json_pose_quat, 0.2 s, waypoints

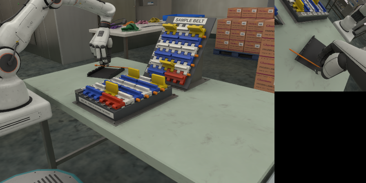R 651 114 53, 17 7 -98, -90 -39 -18, 21, tips 21 45 177, 33 88 179, 9 87 178, -14 57 94, -31 56 84. Base. Camera -164 -1003 402, 64 68 -37, 72 -69 -3
{"arm": {"position": [0.651, 0.114, 0.053], "rotation": [0.078, -0.833, 0.546, -0.050], "gripper": 0.021, "thumb": [0.021, 0.045, 0.177], "index": [0.033, 0.088, 0.179], "middle": [0.009, 0.087, 0.178], "ring": [-0.014, 0.057, 0.094], "little": [-0.031, 0.056, 0.084]}, "base": [0.000, 0.000, 0.000]}

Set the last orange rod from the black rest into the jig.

{"arm": {"position": [0.649, 0.120, 0.031], "gripper": 0.009, "thumb": [0.021, 0.052, 0.177], "index": [0.033, 0.079, 0.178], "middle": [0.009, 0.081, 0.178], "little": [-0.030, 0.056, 0.084]}, "base": [0.000, -0.001, 0.000]}
